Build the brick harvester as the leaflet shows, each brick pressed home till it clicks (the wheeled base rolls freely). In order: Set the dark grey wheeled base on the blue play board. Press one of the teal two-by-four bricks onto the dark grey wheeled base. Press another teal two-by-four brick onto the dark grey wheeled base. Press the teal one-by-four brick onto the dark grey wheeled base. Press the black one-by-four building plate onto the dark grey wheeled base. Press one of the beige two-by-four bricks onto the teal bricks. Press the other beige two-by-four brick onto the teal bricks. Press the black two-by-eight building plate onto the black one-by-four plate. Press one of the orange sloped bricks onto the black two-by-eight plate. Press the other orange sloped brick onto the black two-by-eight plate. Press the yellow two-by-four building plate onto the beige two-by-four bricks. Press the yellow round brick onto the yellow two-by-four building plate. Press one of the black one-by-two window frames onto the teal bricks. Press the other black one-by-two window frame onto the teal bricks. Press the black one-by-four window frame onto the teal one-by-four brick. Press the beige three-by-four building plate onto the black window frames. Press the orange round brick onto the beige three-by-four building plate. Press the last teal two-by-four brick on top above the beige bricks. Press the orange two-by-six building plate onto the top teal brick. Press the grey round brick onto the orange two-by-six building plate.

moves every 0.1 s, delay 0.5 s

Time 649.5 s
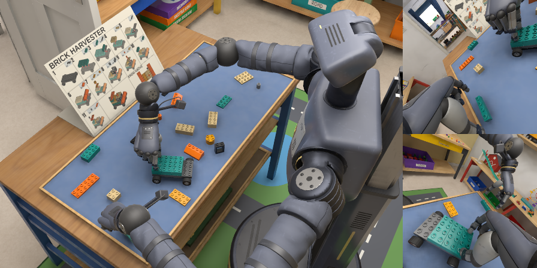C549 R462762445508600499492500400022t515521624i516571625m506545563r490543556l478542551e518714520 L443763387499600500572500430056t515502625i515405626m506456574r490460566l479461559e513714311

R500508502
R500504502
R500503501
hold
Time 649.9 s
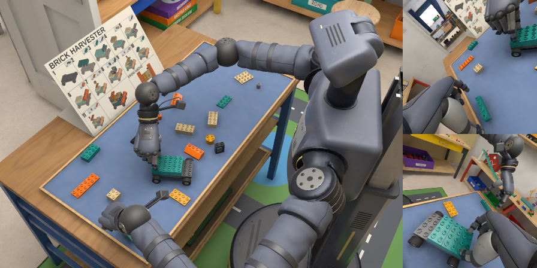C549 R462762445507600500492500400022t516521624i516571625m506545563r490543556l478542551e517714519 L443763387499600500571501430056t515502625i515405626m506456574r490460566l479461559e513714311

hold
hold
hold
Rt500508498i500493498m500500501 L502509501
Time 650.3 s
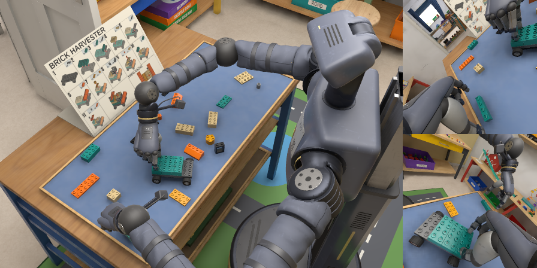C549 R462762445508600500492500400021t516522625i516572625m506545563r490543556l478542551e517714520 L442763387500600500572500430056t515502625i515405626m506456574r490460566l479461559e513714311

R501503500t500503499i500498499m500499505r500498504l500499501 L504516503500499499500
R500502500t500497500i500503500m500501507r501496506l501499504 L503519503
R500501501t500496500i500505500m500499510r500498505l501498505e499495501 L501519502
Rt500495500r500500503 L501517501
